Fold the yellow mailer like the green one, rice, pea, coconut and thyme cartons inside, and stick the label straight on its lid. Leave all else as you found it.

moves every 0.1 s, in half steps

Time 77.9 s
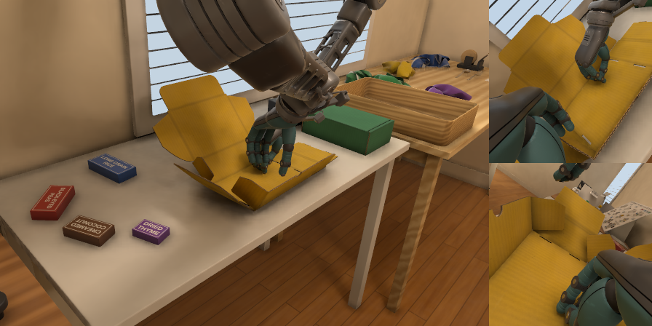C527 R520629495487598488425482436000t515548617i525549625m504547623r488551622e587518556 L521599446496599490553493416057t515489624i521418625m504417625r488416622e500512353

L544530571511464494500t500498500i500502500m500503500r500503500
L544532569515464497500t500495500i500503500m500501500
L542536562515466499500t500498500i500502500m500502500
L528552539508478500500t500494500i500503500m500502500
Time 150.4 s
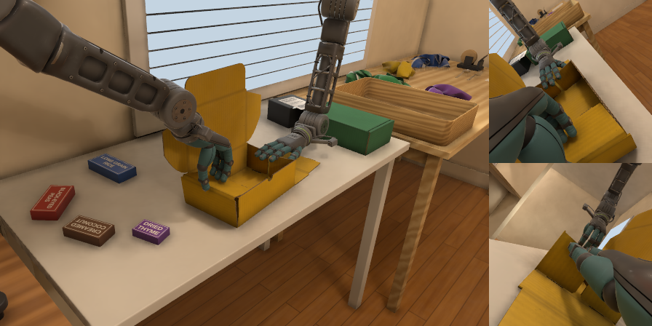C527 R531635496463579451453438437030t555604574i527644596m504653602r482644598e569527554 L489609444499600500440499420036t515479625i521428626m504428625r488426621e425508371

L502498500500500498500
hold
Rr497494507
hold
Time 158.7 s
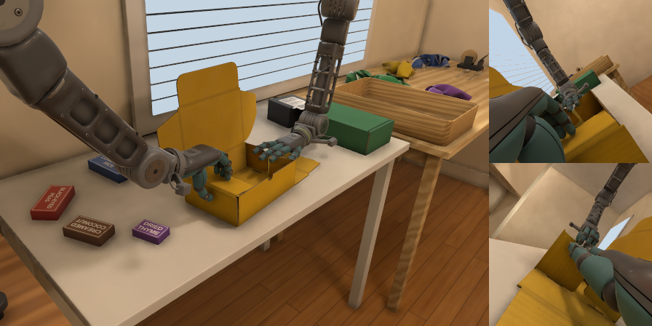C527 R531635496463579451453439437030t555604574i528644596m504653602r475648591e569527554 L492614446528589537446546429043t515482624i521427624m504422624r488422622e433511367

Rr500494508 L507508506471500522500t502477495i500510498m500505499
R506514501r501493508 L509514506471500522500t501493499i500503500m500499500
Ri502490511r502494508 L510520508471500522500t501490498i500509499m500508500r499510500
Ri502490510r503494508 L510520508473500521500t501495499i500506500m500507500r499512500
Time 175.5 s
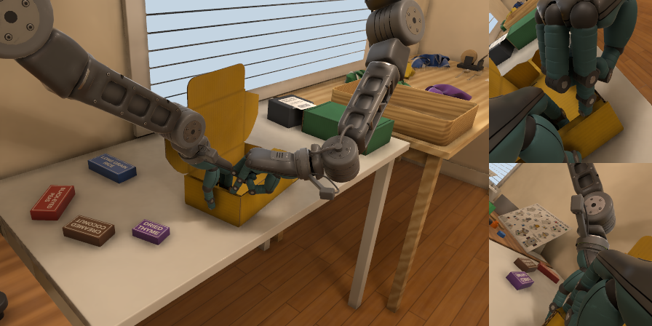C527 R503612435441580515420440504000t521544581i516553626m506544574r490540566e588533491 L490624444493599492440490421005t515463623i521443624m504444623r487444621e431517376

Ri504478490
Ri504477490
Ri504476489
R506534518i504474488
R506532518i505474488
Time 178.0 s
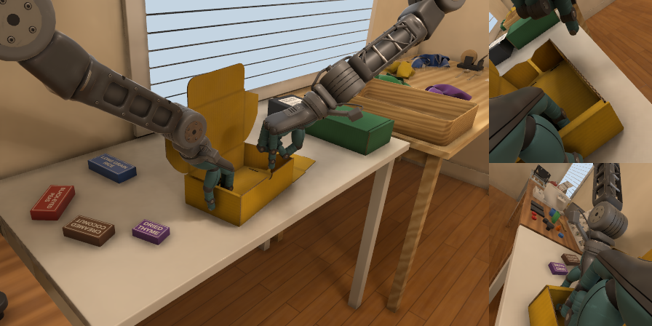C527 R522600446477597494410477464000t521544581i517548625m506544574r490540566e615517510 L491624445493599492440489421009t515466624i521442625m505442623r488443621e431518376

R542498534488480481500 L501500504t500502499i500496500r500497500
R553508550479490483500 Lt500503500
R562514565470500487500 L502500502t500504500i500496500m500497500r500494500
R568518574469508493500 Li500497500m500496501r500495500
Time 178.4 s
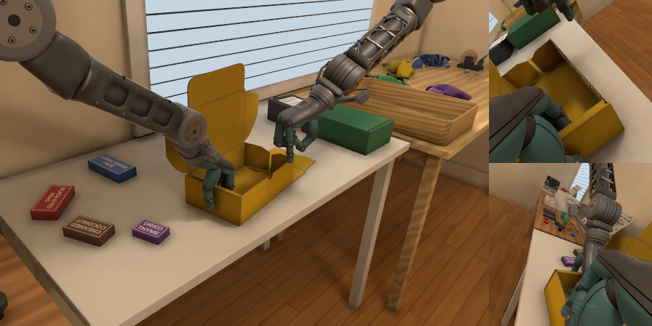C527 R534601457488597477409480463000t521544581i517548625m506544574r490540566e615513529 L491624445493599492440490421016t515470624i521437625m505440623r488438621e432518376

R571520577470510496500 L503500503t500504501i500496501m500494502r500494501
R576520576476510497500 Lm500495502
R575518578482510500500 Lt500504500i500496500m500495501r500496501
R576518576489512504500 Lt500502500
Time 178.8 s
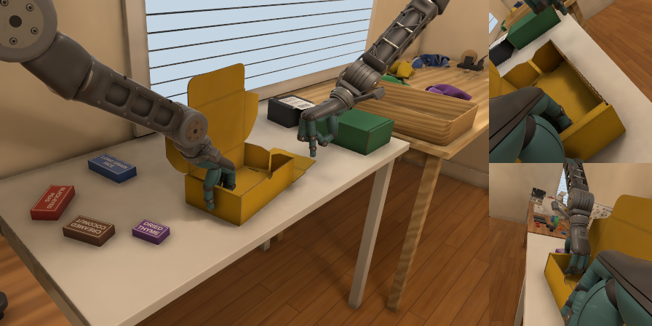C527 R550604472487592462407476473000t521544581i517548625m506544574r490540566e626499526 L491624446493599492440490421026t515474624i521433625m505433625r488432622e432518377

R575518578495514505500 L502500502t500503500i500497500m499497500r500497500
R574518575501516506500
R571516571505516507500e512474492 Lt500503500i500497500m500497500r500497500
R568516564511516506500e501482533 L500502500
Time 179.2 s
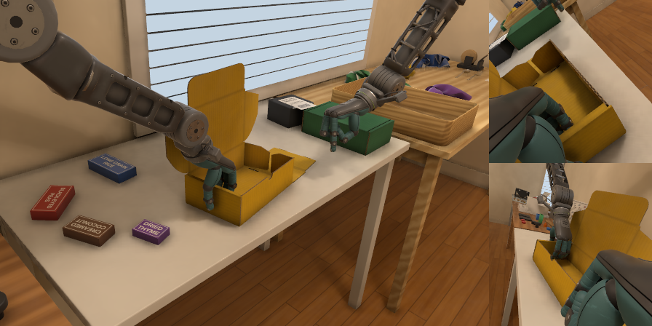C527 R565608487478591464406471484000t521544581i517548625m506544574r490540566e631491519 L491624446493599492440489421032t514476624i521430625m504430625r487429622e432518377

R564516563515518507500e498482549 L502502502
R565516561519520506500e496488536 Lt501502500i500498500m500498500r500498500
R565516559523522507500e497492522 L502500500
R563516559527522506500e500494508 L500500502t500503500i500498500m500497500r500498500
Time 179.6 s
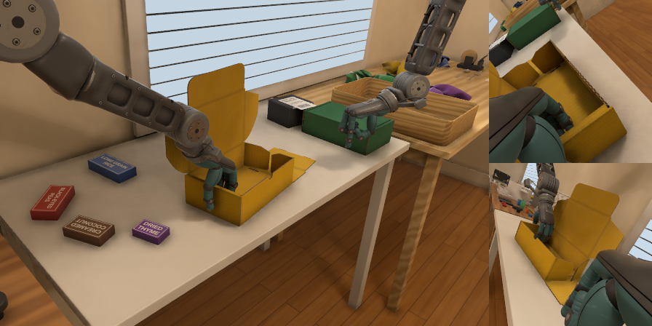C527 R578611501469593482406468493000t521544581i517548625m506544574r490540566e630488527 L492624446493599492440490421036t515478624i521428625m504428625r487427622e432518377

R561514556532522505500e502502492
R550510544528520504500e503504484 L502500500
R526506522
hold
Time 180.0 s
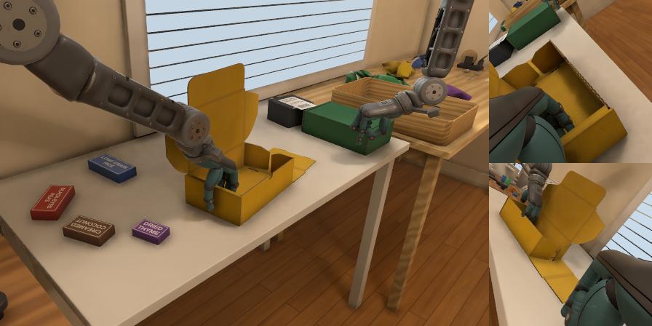C527 R586613509466594499406466499000t521544581i517548625m506544574r490540566e631488526 L492624447493599492440490421039t515480624i521427625m504426625r487426622e432519377

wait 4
L500500502
hold
hold
hold
Rt501501500i499503501
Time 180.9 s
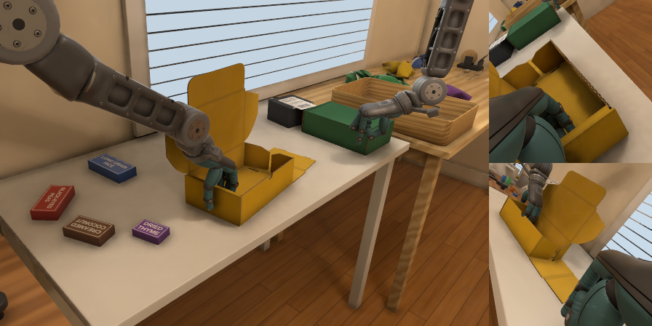C527 R586613509466594499406466499000t521544581i517548625m506544574r490540566e631488526 L492624447493599492440489421039t515480624i521427625m504426625r487426622e432519377

Rt511510506i498525504m500500511r500500504
Rt524525508i500558499m498521541r499504526
Rt531538503i506579481m497570548r496539552
Rt525543492i508571467m499602516r493591535
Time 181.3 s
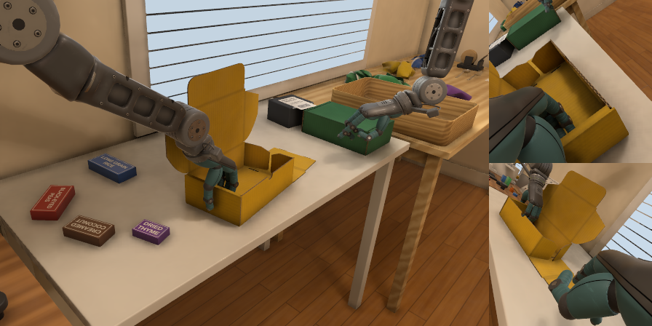C527 R586613509466594499406466499013t550575590i519618618m503588626r488559611e631488526 L492624447493599492440490421039t515480624i521427625m504426625r487426622e432519377

Rt512536484i509539473m501582488r494595505
Rt502522485i506513487r497560482
Ri503503496m500511491
Rt496503499m500506494r500508492
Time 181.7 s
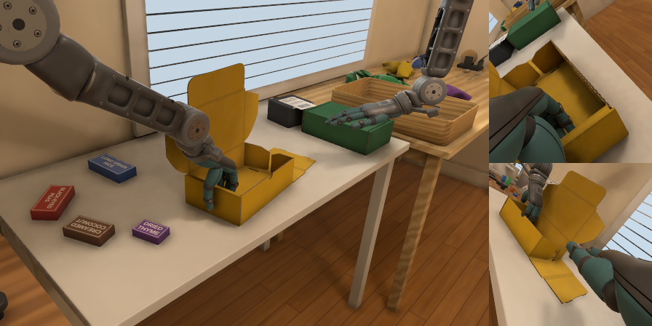C527 R586613509466594499406466499027t558604573i526642598m504650606r483640602e631488526 L492624447493599492440490421039t515480624i521427625m504426625r487426622e432519377

Rt497500502 Lt500498500i500501500r500502500
Rt498500501m500503497 L498500498500498498500t501490499i499505500m500502500
Rt501500500 Lt500495500i500504500m500504500r500505500
Rt500500499 L498500498502498498500i500504500m500504500
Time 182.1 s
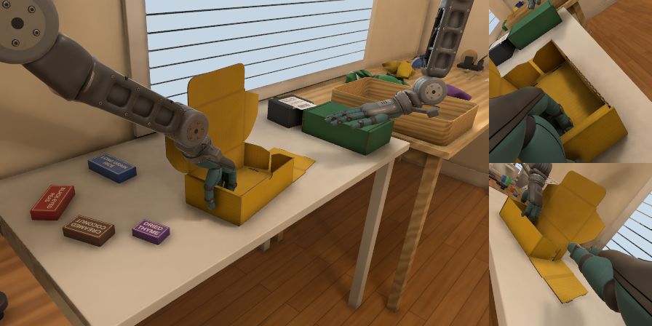C527 R586613509466594499406466499030t556604575i526643597m504654602r483645598e631488526 L492624446494600492441490420030t515474624i521431625m504429625r487430622e432519377

L498500498t500498500i500504500m500504500r500505500
Rt498501500 L499500496502498500500t500497500m500504500
Rt499501500 L498500498502496500500i500505500m500504500r500505500
Rt498501500 L498498498t500497500m500504500
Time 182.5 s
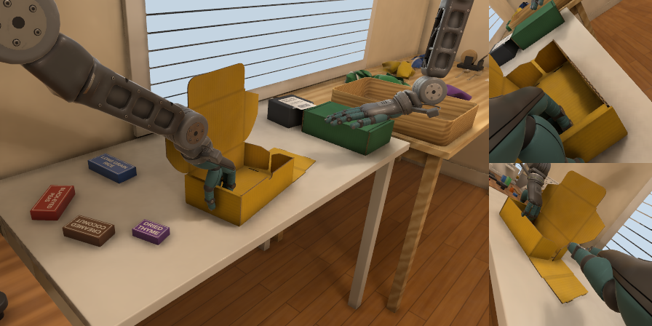C527 R586613509466594499406466499029t556604574i526643597m504654602r483645598e631488526 L492624446494600494442492419023t515472624i521436625m504434625r487435622e433518375

Rt498501500 L497500497500498498500t500497500i500505500m500504500r500505500
Rt499500500 L497500497502498498500t500497500i500504500m500504500
Rt501500500 L499500496502498498500t500497500i500505500m500504500r500505500
L501500496502498498500t499497500i500504500m500504500
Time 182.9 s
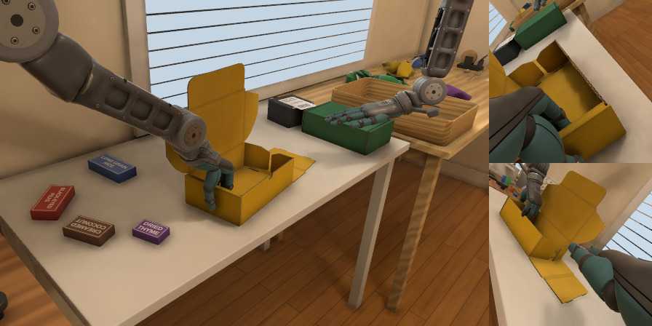C527 R586613509466594499406466499029t555604574i526643597m504654602r483645598e631488526 L491624445496600495443493418014t515469624i521441625m504439625r487441622e433518374

L498500498502498498500t500497500i500505500m500504500r500506500
L498500498t500499500i500505500m500504500r500506500
L498498498500498498500t500502500i500505500m500504500r500506500
Li500500499m500504500r500501499
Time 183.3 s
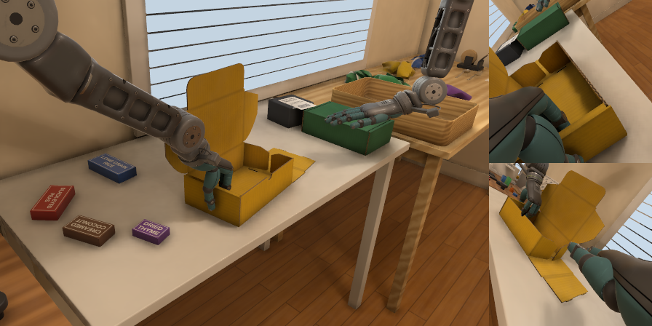C527 R586613509466594499406466499029t556604574i526643597m504654602r483645598e631488526 L491624445497600496444495417010t515470624i521446626m504444625r487446622e433517373

R500512500 L498498500498500498500m500504500
R500538502 L495494503496502491500i500498500m500505500
R497560503 L490488506491504486500t500495499i500501500m500500499
R497570505 L486486507489506483500t501481495i499509497m500503498r500502499
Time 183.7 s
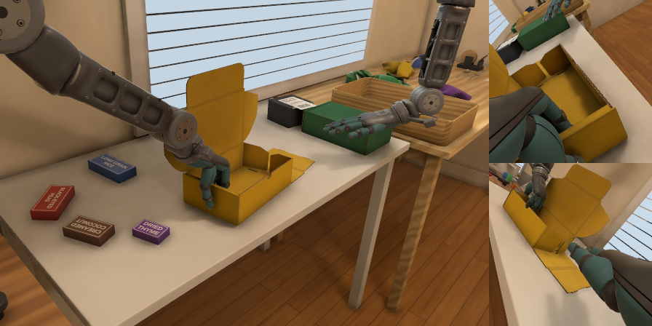C527 R586621510466594499406466499029t556604574i526643597m504654602r483645598e628495523 L490623445504600492442495419008t515469624i521445625m504446625r487446621e429516377

R499572504 L490486508490506481500t503469488i499516493m500507496r501503499
R499572504 L492486507490506481500t504467485i499519491m501510495r501504498
R496572501 L490486506489506483500t504469485m501511494r501504498
R496572501 L489486506489504483500t504468485i499521490m501512494
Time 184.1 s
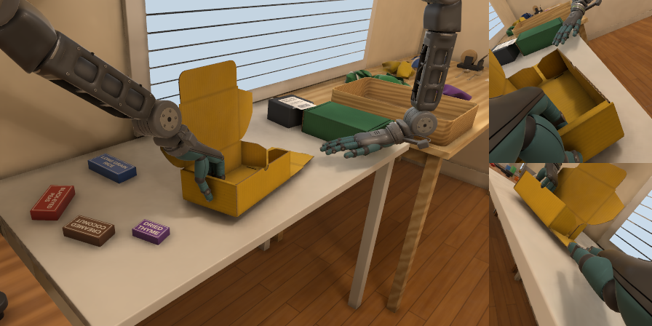C527 R585637510466594499406466498029t556604574i526643597m504654602r483645598e620510518 L489620446516597484438497422003t515465623i518446625m505447624r488447620e417511390

R496560499 L489490506489504485500
R496532501 L493494503r500502500
L500498502
R506500499
